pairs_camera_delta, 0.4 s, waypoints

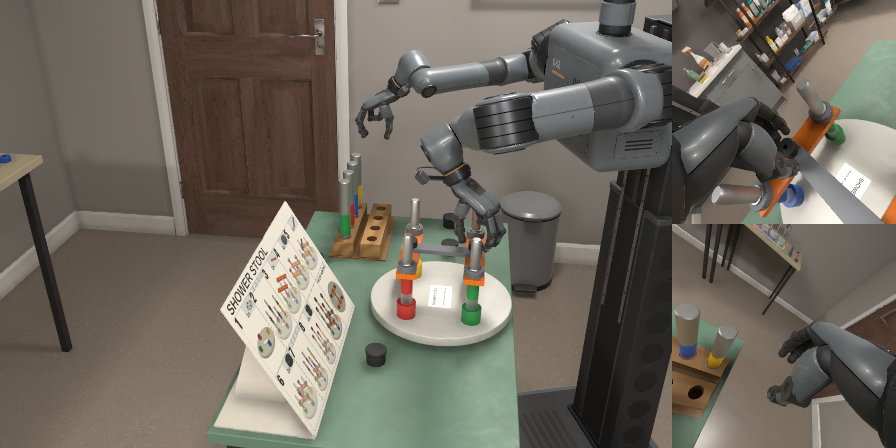R 112 -257 1973, 3 88 47, -93 -15 35, 49, tips 17 14 124, 26 79 124, 6 80 125, -13 41 67. L 302 37 1513, 1 89 45, -83 -24 50, 41, tips 17 -18 123, 26 -76 124, 6 -76 125, -13 -40 66. Base. Camera 916, -3 -89 -46

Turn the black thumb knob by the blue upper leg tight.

R: position x=+0 y=+0 z=+0 grip=-1 thumb thumb_x=+0 thumb_y=+0 thumb_z=+0 index index_x=+0 index_y=+0 index_z=+0 middle middle_x=+0 middle_y=+0 middle_z=+0 ring ring_x=+0 ring_y=+0 ring_z=+0 | L: position x=+1 y=+1 z=-1 rotation rx=-0.3 ry=-40.8 rz=-21.0 grip=+1 thumb thumb_x=+0 thumb_y=+1 thumb_z=+0 index index_x=+0 index_y=+0 index_z=+0 middle middle_x=+0 middle_y=+0 middle_z=+0 ring ring_x=+0 ring_y=+0 ring_z=+0 | base forward=+0 left=+0 turn_left=+0.0
